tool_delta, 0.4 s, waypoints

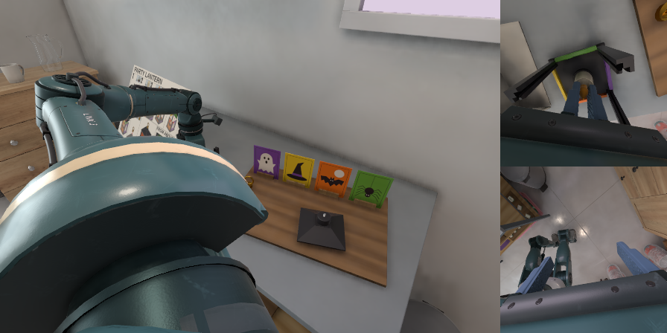R 372 188 -296, 0 100 1, 44 1 -90, 110. L -169 462 628, -1 100 1, 39 1 -92, 14. Base. Head 64 37. Camera 1330, 0 60 80, 100 0 0

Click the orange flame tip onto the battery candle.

R500498499500500500500 L500500497499499500486 E499500
